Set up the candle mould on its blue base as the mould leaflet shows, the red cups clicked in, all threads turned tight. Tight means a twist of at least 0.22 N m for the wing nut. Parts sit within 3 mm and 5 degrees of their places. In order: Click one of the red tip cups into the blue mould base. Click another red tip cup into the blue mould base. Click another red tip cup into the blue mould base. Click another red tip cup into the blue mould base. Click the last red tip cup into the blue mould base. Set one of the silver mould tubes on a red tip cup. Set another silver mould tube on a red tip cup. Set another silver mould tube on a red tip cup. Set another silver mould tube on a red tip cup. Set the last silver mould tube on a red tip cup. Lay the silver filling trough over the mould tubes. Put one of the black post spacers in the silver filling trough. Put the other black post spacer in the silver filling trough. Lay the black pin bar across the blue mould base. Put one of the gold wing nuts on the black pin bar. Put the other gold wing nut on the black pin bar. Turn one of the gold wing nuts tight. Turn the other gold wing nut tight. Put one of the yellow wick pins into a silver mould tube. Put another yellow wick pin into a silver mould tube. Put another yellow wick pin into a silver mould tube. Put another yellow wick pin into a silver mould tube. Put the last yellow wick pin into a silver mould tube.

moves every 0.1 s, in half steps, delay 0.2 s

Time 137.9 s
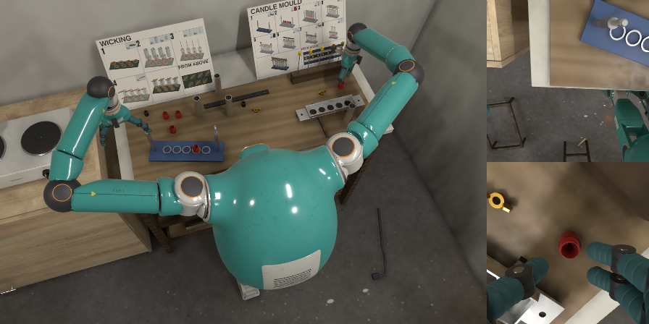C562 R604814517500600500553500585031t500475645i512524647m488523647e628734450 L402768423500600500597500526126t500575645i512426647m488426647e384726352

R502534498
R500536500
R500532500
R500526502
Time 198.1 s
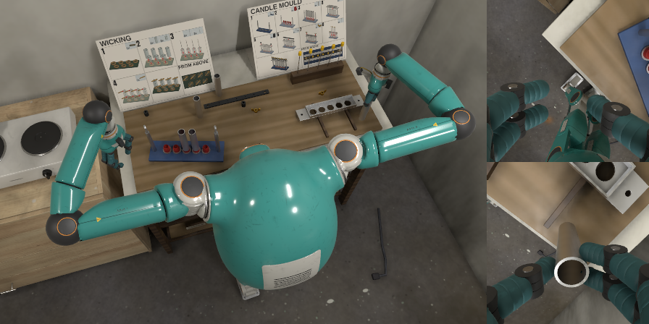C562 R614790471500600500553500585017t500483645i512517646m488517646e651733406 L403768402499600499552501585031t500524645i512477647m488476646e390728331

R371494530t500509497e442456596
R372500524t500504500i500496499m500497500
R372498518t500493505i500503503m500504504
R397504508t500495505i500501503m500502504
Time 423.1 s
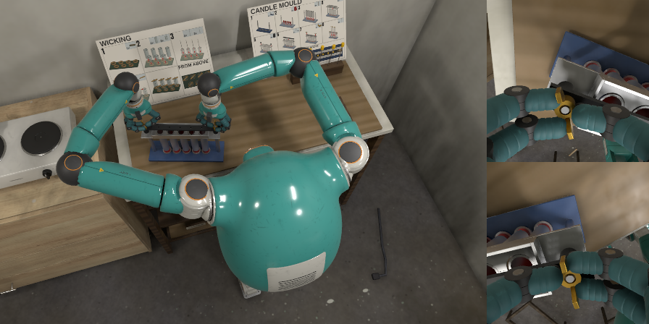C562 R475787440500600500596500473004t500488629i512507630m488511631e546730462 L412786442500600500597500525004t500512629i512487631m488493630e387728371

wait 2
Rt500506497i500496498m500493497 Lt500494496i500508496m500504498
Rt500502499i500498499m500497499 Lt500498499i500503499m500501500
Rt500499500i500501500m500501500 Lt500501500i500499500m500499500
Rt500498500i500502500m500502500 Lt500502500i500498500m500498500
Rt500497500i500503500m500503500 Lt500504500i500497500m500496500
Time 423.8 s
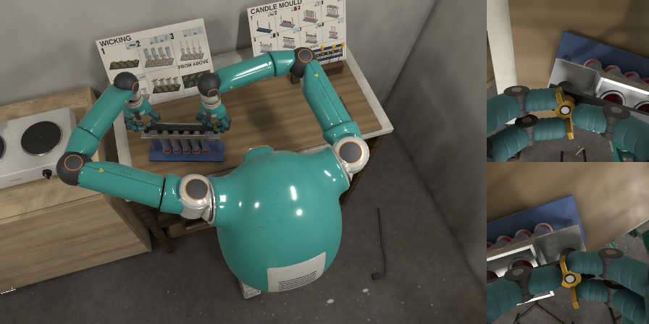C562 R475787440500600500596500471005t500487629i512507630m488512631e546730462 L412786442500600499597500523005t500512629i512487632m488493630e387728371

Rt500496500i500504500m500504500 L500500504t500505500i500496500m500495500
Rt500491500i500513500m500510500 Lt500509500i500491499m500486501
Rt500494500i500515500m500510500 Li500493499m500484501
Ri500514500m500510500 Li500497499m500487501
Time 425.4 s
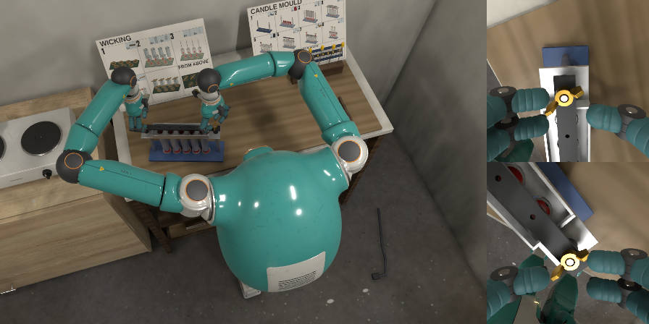C562 R475782440500600500554500584026t500478629i512522630m488521630e545733463 L412781443500600500502500600026t500522630i512479631m488479631e388725372

R502502502500390500500 L498502500500388500500e502494498
R502502502502390500500 L498500498500388500500
R502500500502388500500e504492500 L500498498500388498500
R502502500502388500500e506484498 L498502498500388498500
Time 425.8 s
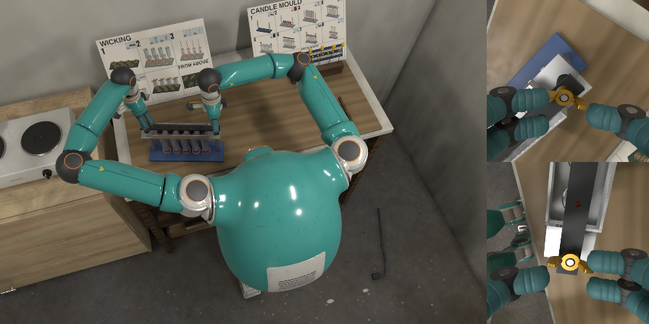C562 R475782440500600500475500597026t500478629i512522630m488521630e545736463 L411781443500600500427500569026t500522630i512479631m488479631e388725371

R502504502502390500500 L498506498500388500500
R500510502500394500500 L500512498500392500500
R500520502500410498500 L502520498500408498500
R500520502502432500500 L500520500500430498500
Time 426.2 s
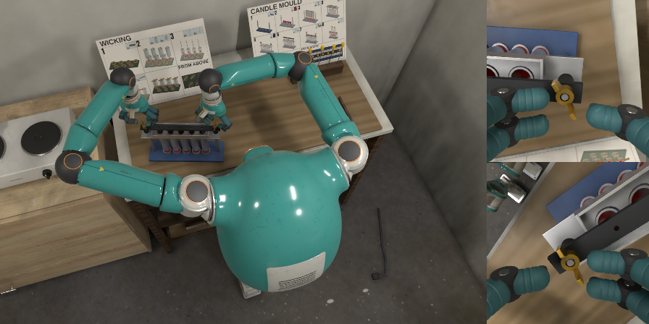C562 R475782440500600500411500546026t500478629i512522630m488521630e545735463 L411781442500600500400500492026t500522630i512479631m488479631e388724371

R500514500500462500500 L500512500500462500500
R500506500500486500500 L500504500
hold
L500500500500500500500
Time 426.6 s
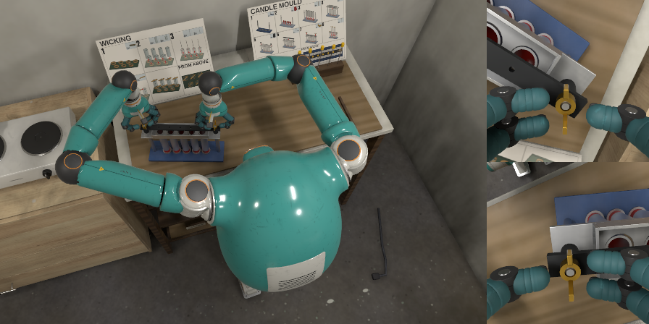C562 R475786440500600500400500506026t500478629i512522630m488521630e545740464 L411785442500600500413500451026t500522630i512479631m488479631e388725371

hold
hold
R500506500500506500500t500502500i500496500m500496500 L500506498500498500500t500496500i500504500m500504500
R500510500500510500500t500503500m500495500 L502512498500494500500i500505500m500505500
R500510500500508500500t500503500i500496500 L500510500t500496500i500505500m500505500
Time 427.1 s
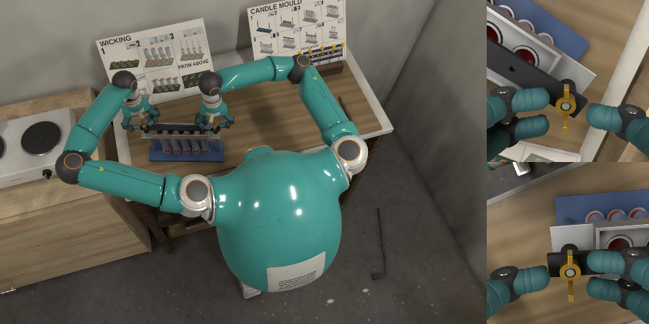C562 R475786440500600500400500506026t500478629i512522630m488521630e545740464 L411785442500600500413500451026t500522630i512479631m488479631e388725371

R500504500500508500500t500503500i500496500m500495500 L500504500500502500500t500497500i500505500m500505500
R500500500500526500500t500503500i500496500m500495500 L500502500500526500500t500497500i500505500m500505500e504496500
R500500498498552500500t500503500i500496500m500495500 L500500500500554500500t500497500i500505500m500505500
R498500498498580500500t500503500i500496500m500495500 L500500502500582500500t500496500i500505500m500505500
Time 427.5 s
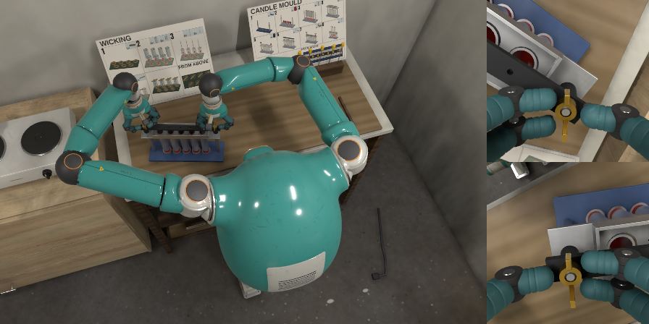C562 R475787440500600500401500515018t500481629i512517630m488516630e545741464 L411786442500600500412500452016t500518630i512485631m488485631e388725371

R498502498498598500500t500504500i500496500m500500501 L500500502500602500500t500496500i500505500m500505500
R500502498500606500500t500504500i500496500 L498500502500612502500t500496500i500500499m500505500
R500502498500608500500t500504500i500496500m500500499 L500500502500614502500t500501499i500500499m500505500e500500504
R498502500498610500500t500498500i500496500m500499499 L500502502500612502500t500500499i500502499m500501500
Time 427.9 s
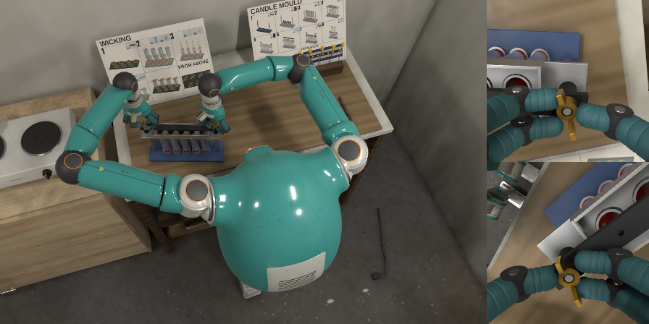C562 R475787440500600500428500570011t500485629i512512630m488514631e545739463 L412786442500600500401500514008t500514630i512487632m488490631e388725371

R498500500498610502500i500495500 L500502502500612500500t500497497i500507497m500502498
R498502500498608500500t500501499i500500499m500497499 L500502502500614500500t500492496i500509496m500504496
R498502500498608500500t500506497i500498498m500494497 L500500502500614500500t500491495i500510496m500506496e500498502
R498502498498608500500t500510496i500496497m500491496 L500500500500612502500
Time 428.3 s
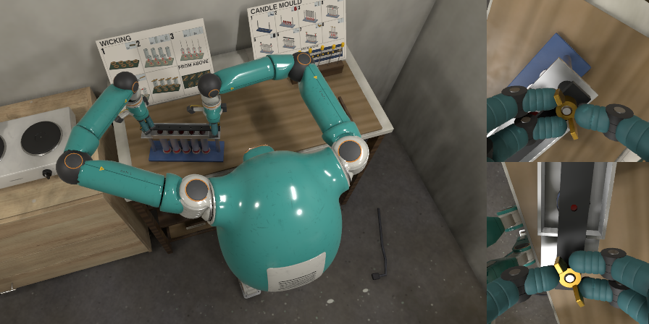C562 R475787440500600500502500600010t500485629i512509631m488515631e545736463 L412786442500600500445500584007t500513629i512486631m488492630e388726371

R500500496498610500500t500509495m500487493 L500500500500612502500i500510496
R498500496498610500500t500508496m500485493e502478500 L500502500500614500500
R498504496498610502500i500498499 L500502500500614500500i500510495e498502502
R498502500500610502500t500507496m500484492 L500500500500614500500t500492496
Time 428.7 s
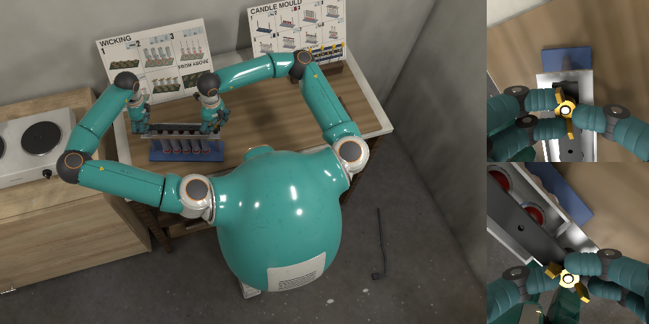C562 R475787440501600500574500567010t500486629i512506628m488521633e545733462 L412786442500600500526500596004t500512629i512487631m488493629e388726372

R498500500500606500500m500483492 L500500500500610500500
R498500500498590500500 L500502502500592500500
R496502500498568502500m500485493 L500502502500570500500
R494502498500538502500t500508495i500499500m500484493 L500502502500540500500
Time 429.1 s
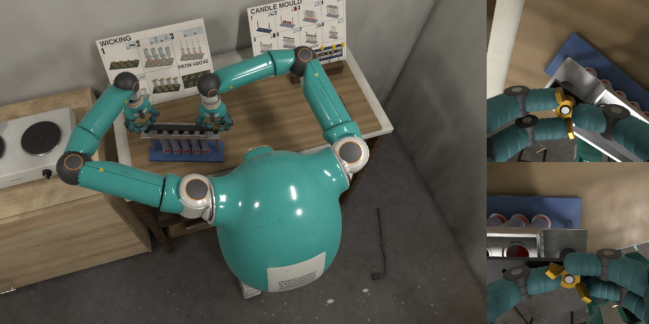C562 R475787440501600500600499495010t500486629i512505628m488521632e546728461 L412786442500600500588500547004t500512629i512487631m488493629e387727371

R494502500
L502502502500502500500
hold
Lt500494497i500508496m500504499
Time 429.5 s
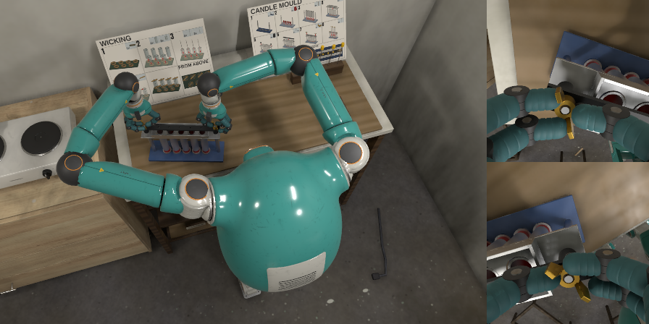C562 R475787440501600500596499472011t500486629i512505628m488523633e546727461 L412786442500600500597500523004t500511629i512487631m488493629e387728371

Lt500498499i500503499m500501500
Lt500501500i500499500m500499500
Lt500502500i500498500m500498500
Ri500500501m500482492 Lt500504500i500497500m500496500
Lt500505500i500496499m500495500
Lt500509500i500491499m500486501
L498500502m500485501
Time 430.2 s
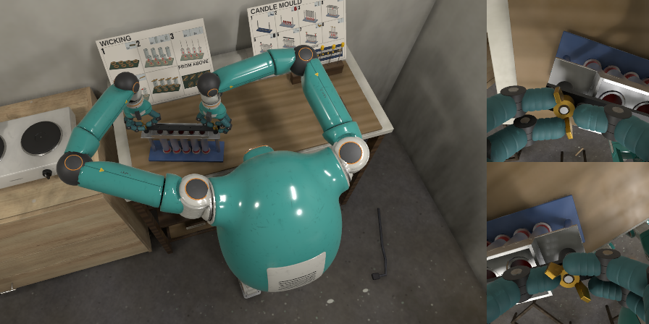C562 R475787440501600500596499472011t500486629i512505628m488523633e546727461 L413786442500600500597500523008t500513629i512484632m488492629e387728372

Li500497499m500488501
Lm500496501
L498498502500496500500i500502500m500501501
L498488502500474500500
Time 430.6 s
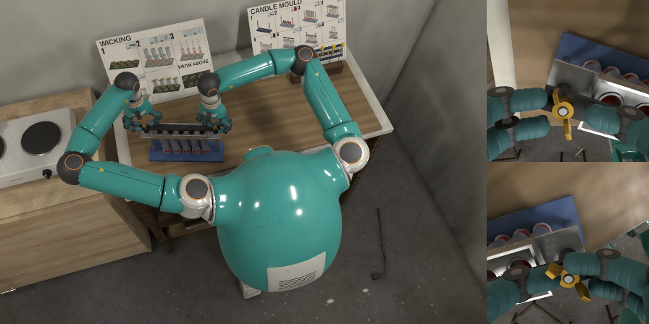C562 R475787440501600500596499472011t500486629i512505628m488523633e546727461 L413786442500600500597500523027t500522629i512477631m488478630e387728372

Re500502502 L498478504500446500500m500502500e504486498
L498474502500416500500
L498478502500396498500
L496488502500388498500
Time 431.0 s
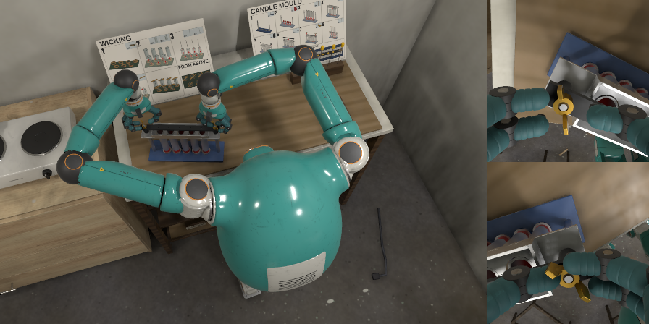C562 R475787440501600500596499472011t500486629i512505628m488523633e546727461 L413784443500600500591500542027t500522629i512479631m488479631e388727372

L496498502500388500500
Rt500508496i500501501m500482491 L496500500500386500500
L496500500500386500500e504494498
L496502500500386500500
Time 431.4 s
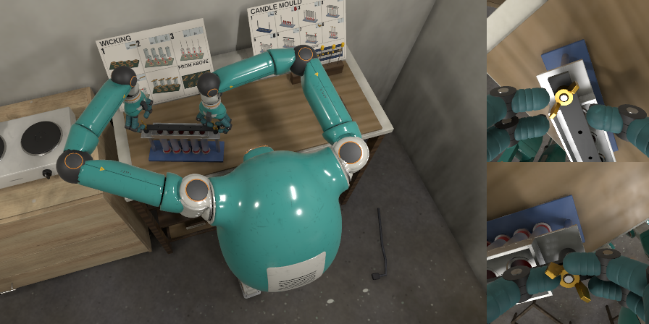C562 R475787440501600500596499472011t500486629i512505628m488523633e546727461 L412781443500600500532500595026t500522629i512479631m488479631e388726372

L498502500500388498500
L498504498500386498500
Re500502502 L496500500500386500500e502492496
L496500500500388500500
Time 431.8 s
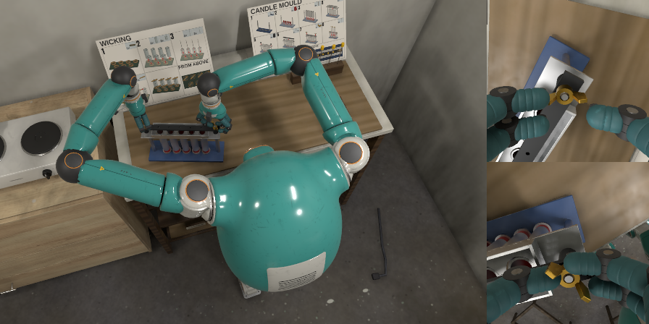C562 R475787440501600500596499472011t500486630i512505629m488523633e546727461 L412781443500600500450500587026t500522629i512479631m488479631e388725372

L498500498500386498500
L500506498500386498500
L500512498500390500500
L498518498500406500500
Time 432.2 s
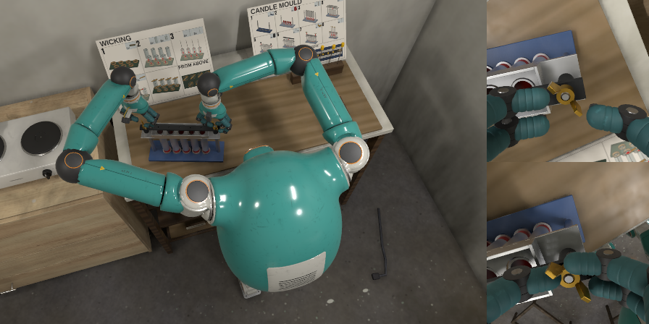C562 R475787440501600500596499472011t500486630i512506629m488523633e546727461 L411781442500600500402500519026t500522629i512479631m488479631e388724371

Rt500507496m500481490 L498520500500430498500e502498496
L498514500500460498500
L500506500
hold
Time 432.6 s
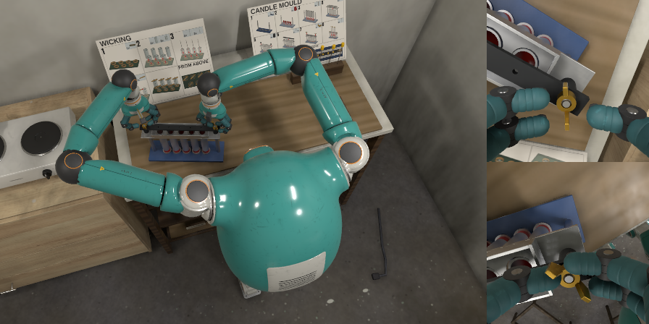C562 R475787440501600500596499472011t500486630i512506629m488523633e546727461 L411784442500600500412500452026t500522629i512479631m488479631e388724371

hold
hold
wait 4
R496502500500522502500t500512494i500497499m500475485 L498508500t500496501i500505500m500505500
R496502500500546502500t500516490i500493497m500471482 L498512500
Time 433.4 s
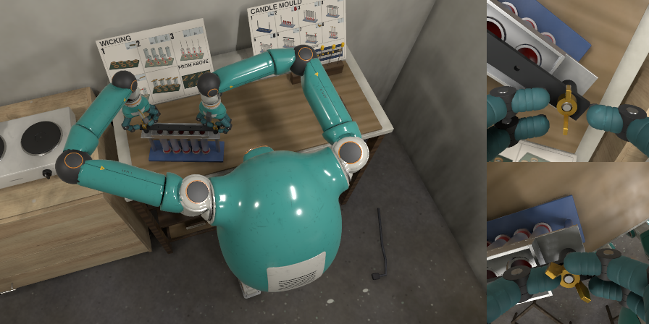C562 R475787440501600500596499472011t500486629i512506629m488523633e546727461 L412785442500600500415500447026t500522629i512479631m488479631e388724371

R496502500500566502500t500517489i500493496m500471481 L498510498t500496500i500505500m500505500
R498500498498576502500t500516490i500492496m500480488 L498504498500506500500t500497500i500505500m500505500
R498500498500570502500 L500500500500526502500t500497500i500505500m500505500
R496500498500554500500 L500500502500552502500t500497500i500505500m500505500
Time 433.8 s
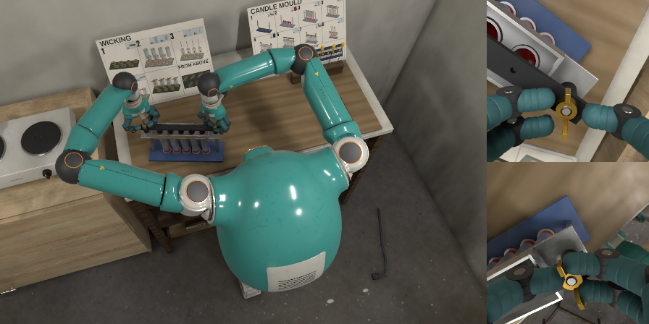C562 R475788441500600500579500439003t500489629i512504628m488514628e547725461 L411787442500600500415500447018t500519630i512484631m488484631e388724371

R496500498500530500500 L498502502500580500500t500496500i500505500m500505500
L498502502500600500500t500496500i500505500m500505500
L498500502500606500500t500496500i500501500m500505500
L498500502500608500500t500501500i500501499m500505500e502498500
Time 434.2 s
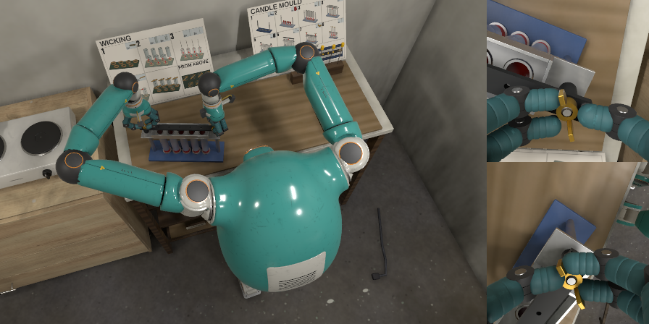C562 R475788441500600500555500417003t500489629i512504629m488514629e547723460 L412787442500600500402500481011t500516630i512487631m488489631e388725371

Ri500492494m500482489 L498502502500610500500t500497497i500505497m500502498
L498502502500610502500t500490493i500512493m500507495
L498502500500610502500t500483488i500519489m500511492
L498502500500610500500t500483489i500520488m500512492
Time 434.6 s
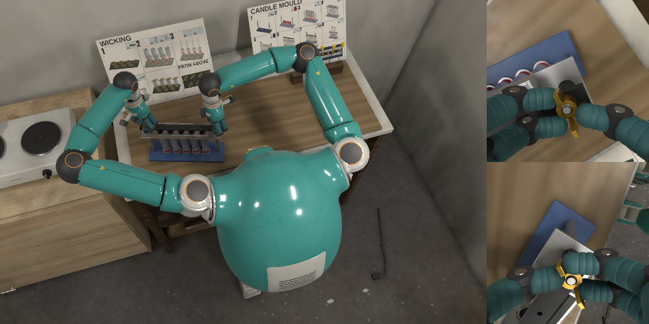C562 R475788441500600500555500416003t500489629i512504629m488514629e547723460 L412786443500600500425500566007t500514629i512486632m488493630e388725372

L498502500500608500500i500520488m500511493
L498502500500608500500e498500500
L498502502500610500500
L498502502500608500500
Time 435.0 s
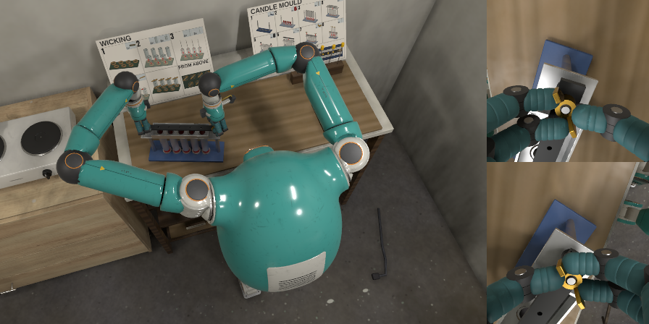C562 R475788441500600500555500416003t500489629i512504628m488514629e547723460 L412786443500600500486500599004t500512628i512487631m488494629e388727372

Rt500516489i500491494m500482490 L498502502500592502500
L498502502500570500500i500522486m500510494
L496502504500540500500i500522487m500508495
L496502504500516500500
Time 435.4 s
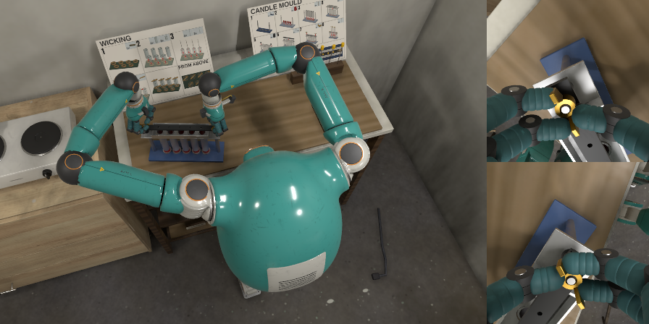C562 R475788441500600500555500416003t500489629i512504628m488514629e547723460 L413786442500600500558500582004t500512629i512484632m488496628e387727372

Lt500483488i500524485
hold
R496500500500502500500i500491493m500483491
R496500500500514500500
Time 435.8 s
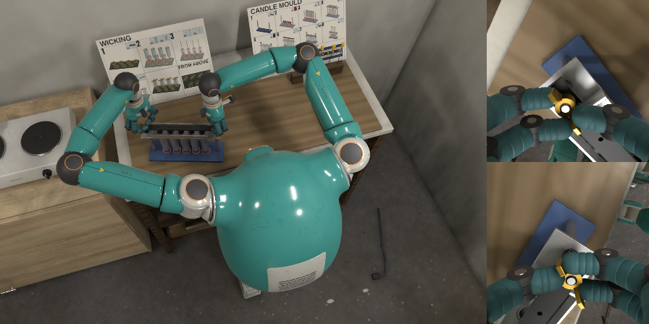C562 R475788441500600500555500416003t500489629i512504629m488514629e547723460 L413786442500600500570500571004t500512629i512484632m488497629e387727371

R496500500500528500500
R496500498500532500500
R496500500500528500500 Li500524484m500507496
R496500500498516500500
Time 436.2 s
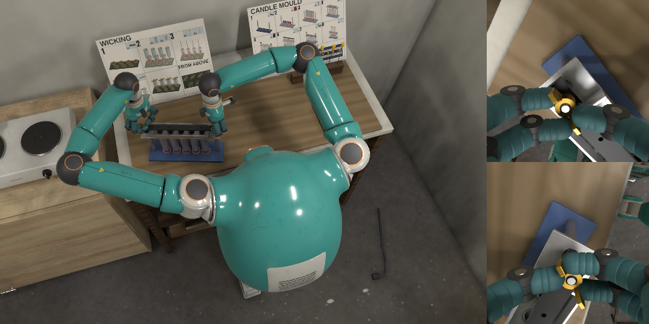C562 R475788441500600500545500411003t500489629i512504628m488514629e547722460 L413786442500600500570500571004t500512629i512484632m488497629e387727371

R496500500500506500500
hold
hold
R496500500500514500500t500516488i500490492m500483492
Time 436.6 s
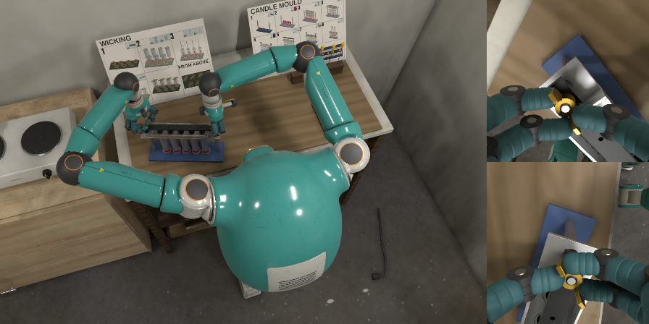C562 R475788441500600500532500405003t500489629i512504628m488514629e547722459 L413786442500600500570500571004t500512629i512484632m488497629e387727371

R496500500500530500500
R496500500500532500500
R496500500498528500500 Li500525483m500506497
R496500500498518500500
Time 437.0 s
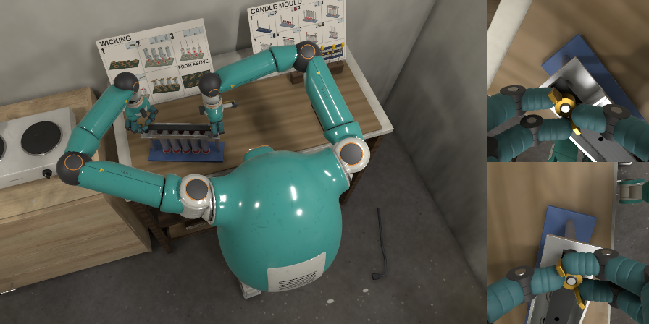C562 R475788441500600500522500402003t500489629i512504628m488514629e547721459 L413786442500600500571500571004t500512629i512484632m488497629e387727371

hold
R496500500
hold
R496500500500502500500m500484493
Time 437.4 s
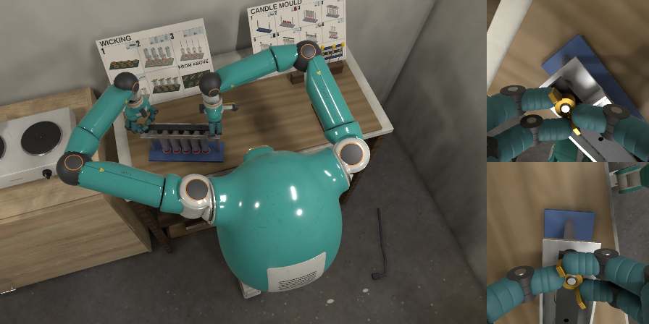C562 R475788441500600499508499400003t500489629i512504628m488514629e548720459 L413786442500600500571500571004t500512629i512485632m488497629e387727371

R496500500500514500500
R496500500500528498500
R496500500500532498500 Li500525482m500506498
R496500500500530500500
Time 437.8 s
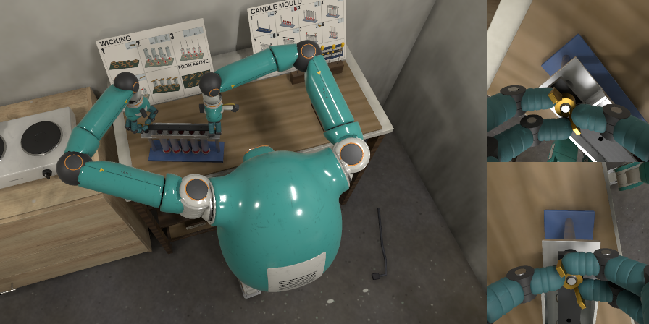C562 R476788440499600500500500400003t500489629i512504628m488514630e548720459 L413786442500600500571500571004t500512629i512485632m488497629e387727371

R496500500500518500500
Ri500489491
hold
hold
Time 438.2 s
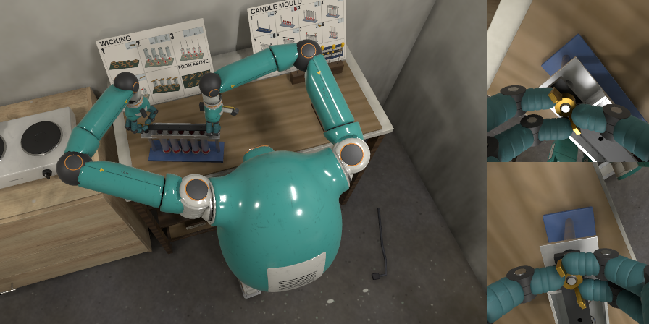C562 R476788440500600500483500401003t500489629i512504628m488514630e548718458 L413786442500600500571500571004t500512629i512485632m488497629e387727371

R496500500500514500500
R496500500500530500500 Li500525481m500505498
R496500500500534500500
R496500500498530500500
R496500502498518500500
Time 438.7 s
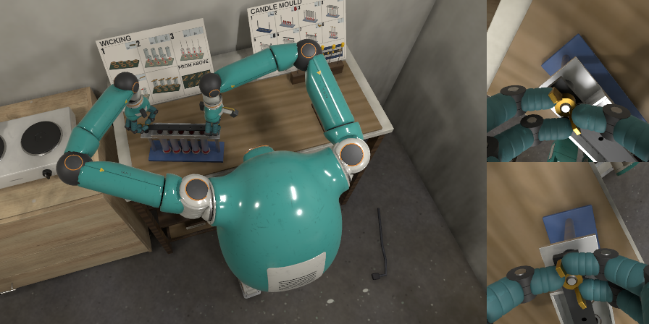C562 R476788440500600500473500404003t500489629i512504628m488514630e548718458 L413786442500600500571500571004t500512629i512485632m488497629e387727371

R496500502
hold
Lm500504499
R496500502500504498500
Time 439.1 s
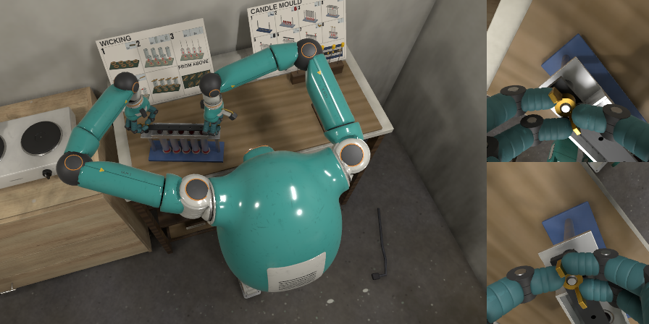C562 R476788440499600500460500409003t500489629i512504628m488515630e548717457 L413786442500600500571500571004t500512629i512485632m488497629e387727371

R496500502500516498500
R496500502500528500500
R496500502498532500500
R496500502498530500500
R496500502500520500500
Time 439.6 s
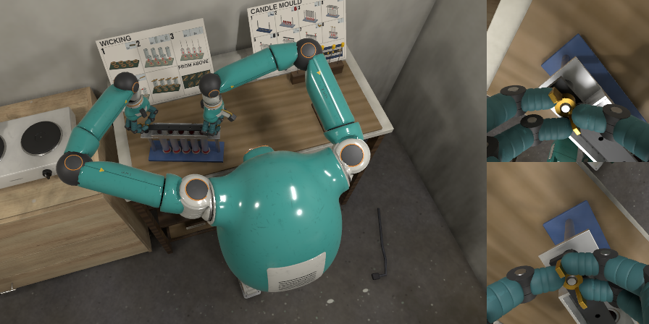C562 R476788440500600500450500413003t500489629i512503628m488515630e547716457 L413786442500600500571500571004t500512629i512485632m488497629e387727371

hold
hold
R496500502498516500500
R496500502498532500500 Lt500484489i500526480m500504500
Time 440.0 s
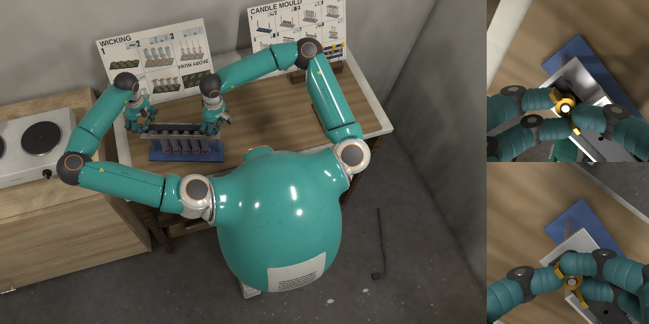C562 R476788440500600501438500421003t500489629i512503628m488515630e547715456 L413786442500600500571500571004t500512629i512485632m488497629e387727371

R496500502498534500500
R496500502498530500500
R496500504498520500500
hold
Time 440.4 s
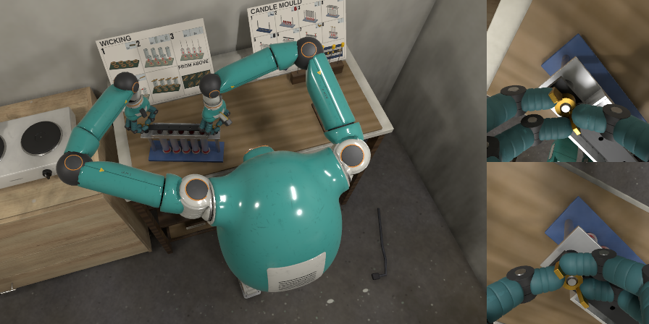C562 R476788440500600500426500433003t500489629i512502628m488515630e547713456 L413786442500600500571500571004t500512629i512485632m488497630e387727371

hold
Rt500513491i500493493m500487495 Lt500487492i500520488m500503499
Rt500504497i500497498m500495499 Lt500495498i500508496m500501500
Rt500499500i500501500m500500501 Lt500501500i500499500m500499500
Rt500498500i500502500m500502500 Lt500502500i500498500m500498500
Rt500497500i500504500m500503500 Lt500504500i500497500m500496500
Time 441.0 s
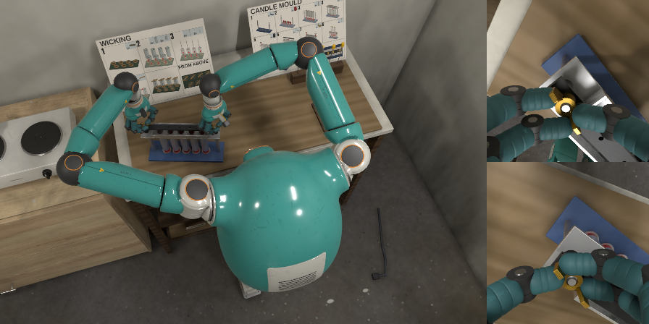C562 R476787440500600500421500439003t500489629i512502628m488516631e547713455 L412786442500600500571500571004t500512629i512484632m488497630e387727371

Rt500496500i500505500m500504500 Lt500505500i500497499m500495500
Rt500487500i500517501m500512500 L498502504t500512500i500489498m500480500
Rt500485501i500521502m500513500 Li500488498m500476501
R498502502t500487500i500525501m500512499 Lt500507500i500490498m500476500
